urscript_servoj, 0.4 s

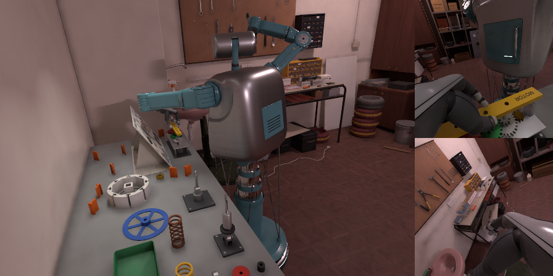R joints 47 132 14 127 -83 93 -13, 330 -432 566, 93 -9 -36, -24 -90 -38, 96, tips 15 -12 123, 21 106 124, 4 106 125. L joints 92 26 -95 67 132 -99 -65, 420 150 142, -48 25 -84, 47 88 0, 12, tips 17 -28 124, 16 -65 126, 7 -45 62. Torso joints 297. Base. Camera -708 1007 624, 66 -65 -38, -72 -69 -7
servoj([0.8259, 2.3041, 0.2499, 2.2094, -1.4515, 1.6236, -0.2282]) # right
rq_move(0) # right
set_thumb([0.015, -0.012, 0.123]) # right
set_index([0.021, 0.106, 0.124]) # right
set_middle([0.004, 0.106, 0.125]) # right
servoj([1.6008, 0.4574, -1.6636, 1.1757, 2.3111, -1.7351, -1.1373]) # left
rq_move(223) # left
set_thumb([0.017, -0.028, 0.124]) # left
set_index([0.016, -0.065, 0.126]) # left
set_middle([0.007, -0.045, 0.062]) # left
set_torso([0.297])
set_base([0.000, 0.000, 0.0000])

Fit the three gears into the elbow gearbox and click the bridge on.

servoj([1.5845, 0.4329, -1.6624, 1.1488, 2.3013, -1.7373, -1.1612]) # left
rq_move(255) # left
set_thumb([0.018, -0.042, 0.120]) # left
set_index([0.018, -0.051, 0.121]) # left
set_middle([0.007, -0.045, 0.063]) # left
set_base([0.000, 0.000, -0.0002])
